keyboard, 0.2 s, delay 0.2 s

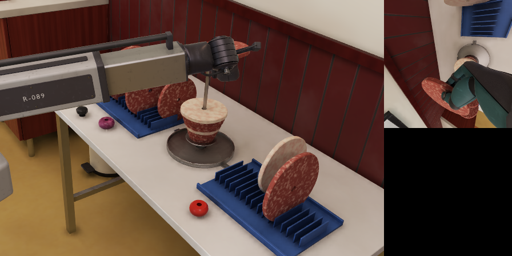R 151 498 1247, 5 -9 99, 20 98 8, 8, tips 14 35 121, 19 59 122, 3 58 122, -12 57 119, -27 54 107. Base. Camera 886, 4 52 86, 100 -7 0

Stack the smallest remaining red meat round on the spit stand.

> a9 f3 w6 i1 q1 j1 x8 ring 0 1 0
